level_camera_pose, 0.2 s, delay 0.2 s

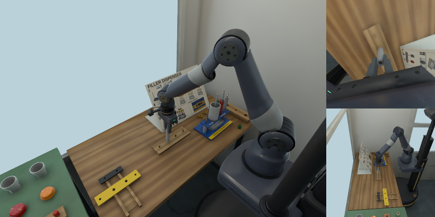R 5 669 676, 0 100 1, -55 0 84, 19. Base. Camera 778, -2 62 79, 100 3 0
R501667419500600501445500584019 B500500500

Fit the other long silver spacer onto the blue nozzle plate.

R513651423500600501445500584015
